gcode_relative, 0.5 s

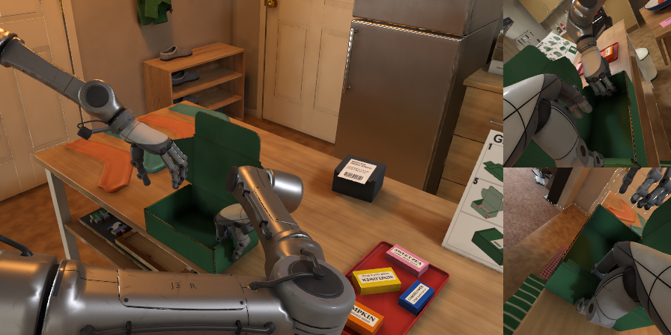R 634 -117 31, 0 0 -100, 1 100 0, 3, tips 17 39 133, 21 58 135, 6 59 135, -11 61 130. L 609 85 145, 9 -15 -98, -43 89 -18, 64, tips 12 -11 134, 25 -90 136, 6 -91 136, -12 -91 132. Base. Camera 65 -634 700, 67 55 -50, 65 -76 3

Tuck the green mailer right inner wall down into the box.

T1 G91 G1 X0.0 Y-0.6 Z-0.1 A0.0 B0.0 C0.0 S0.0
T1 M100 (thumb) 0.1 -1.0 0.8
T1 M100 (index) 0.1 -0.9 -0.1
T1 M100 (ring) 0.0 -1.2 -0.8
T2 G91 G1 X-20.5 Y-45.8 Z9.0 A-5.4 B-2.5 C18.4 S63.6
